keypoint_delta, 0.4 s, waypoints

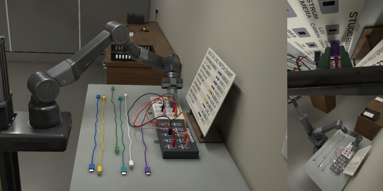R 195 734 1651, 5 78 -62, 100 -1 8, 20. Base. Camera 1664, 2 39 92, 100 -6 0

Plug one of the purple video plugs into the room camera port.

R501507499517501503478502500 B500500500
